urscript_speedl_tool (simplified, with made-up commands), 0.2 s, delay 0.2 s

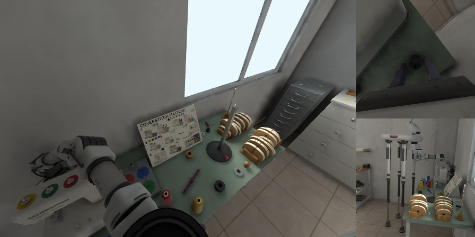R -598 715 264, 2 100 -7, -100 2 -3, 46. Base. Head -13 40. Camera 1484, 0 64 76, 100 0 0

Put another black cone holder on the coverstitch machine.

speedl(in_tool([0.001, 0.001, 0.005, 0.00, 0.00, 0.00]), a=5)
rq_move(148)
set_base([0.000, 0.000, 0.00])
set_head([0.00, 0.00])
